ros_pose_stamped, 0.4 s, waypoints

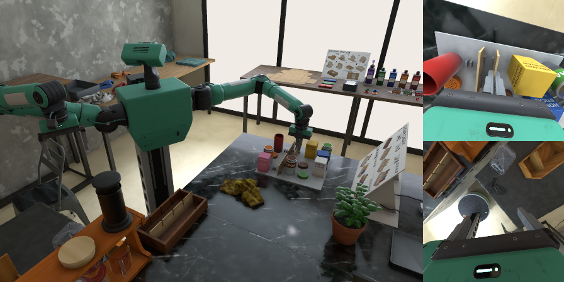R 384 -427 356, 0 0 -100, 0 -100 0, 110. L 424 637 55, 0 -1 -100, 85 52 -1, 3. Base. Camera 1383 -400 863, -77 41 -49, 49 87 -3
right_pose: {position: {x: 0.3837, y: -0.4274, z: 0.3557}, orientation: {x: -1.000, y: 0.000, z: 0.001, w: 0.000}}
right_gripper: {position: 0.1100}
left_pose: {position: {x: 0.4241, y: 0.6371, z: 0.0550}, orientation: {x: 0.488, y: 0.873, z: -0.005, w: 0.001}}
left_gripper: {position: 0.0028}
base: {forward: 0.0000, left: 0.0000, turn_left: 0.000}

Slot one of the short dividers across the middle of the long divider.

right_pose: {position: {x: 0.3837, y: -0.4272, z: 0.3558}, orientation: {x: -1.000, y: 0.000, z: 0.001, w: 0.000}}
left_pose: {position: {x: 0.4241, y: 0.6370, z: 0.0838}, orientation: {x: 0.491, y: 0.871, z: -0.003, w: 0.003}}
left_gripper: {position: 0.0001}
base: {forward: -0.0007, left: -0.0004, turn_left: 0.000}
